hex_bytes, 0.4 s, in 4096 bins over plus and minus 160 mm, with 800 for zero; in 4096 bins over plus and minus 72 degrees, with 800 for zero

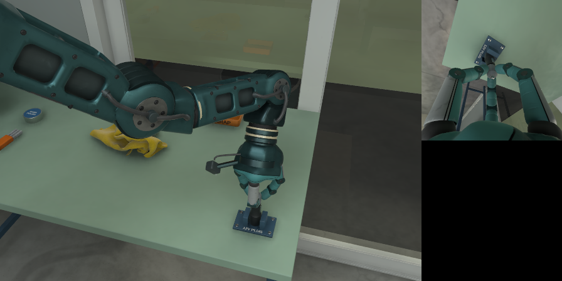R 81 613 578, 2 99 11, 28 -11 95, 15, tips 0 -15 152, 14 8 152, -13 8 152. Base. Camera 708, -2 62 78, 100 3 0

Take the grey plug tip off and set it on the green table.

8047F77FD7FE8912C3FFF800800800800800800800800800800800800
